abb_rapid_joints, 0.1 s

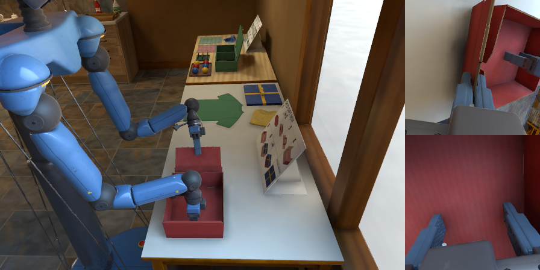R joints -16 7 88 0 -95 16, 464 -103 15, 0 0 -100, 0 -100 0, 80. L joints 17 4 106 40 -109 0, 463 191 140, 12 -59 -79, 0 -80 60, 6. Torso joints 718. Base. Camera 593 -882 974, -8 82 -56, 100 5 -6
T_ROB_R: MoveAbsJ [-16.2,7.2,87.6,0.0,-94.7,16.1], vmax, fine, tool0;
T_ROB_R: g_MoveTo 79.7;
T_ROB_L: MoveAbsJ [16.6,4.0,106.0,39.6,-108.8,-0.5], vmax, fine, tool0;
T_ROB_L: g_MoveTo 6.4;
Set_torso [718.4];
Set_base [0.0,0.0,0.0];

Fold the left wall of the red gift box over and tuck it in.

T_ROB_R: MoveAbsJ [-16.0,7.2,85.9,0.3,-93.5,15.8], vmax, fine, tool0;
T_ROB_R: g_MoveTo 79.9;
T_ROB_L: MoveAbsJ [18.8,4.7,102.3,39.5,-108.1,-3.8], vmax, fine, tool0;
T_ROB_L: g_MoveTo 3.8;
Set_torso [717.4];
